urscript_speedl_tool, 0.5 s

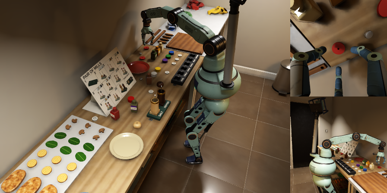R 4 1014 2049, -1 100 0, -100 -1 -9, 72, tips 0 -44 147, 38 22 147, -38 22 146. Base. Camera 1088, -1 63 78, 100 1 0

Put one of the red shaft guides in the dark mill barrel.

speedl(in_tool([-0.003, 0.000, 0.088, 0.00, 0.00, 0.00]), a=5)
rq_move(149)
set_thumb([0.000, 0.017, 0.000])
set_index([-0.013, -0.006, 0.000])
set_middle([0.013, -0.007, 0.000])
set_base([0.000, 0.000, 0.000])
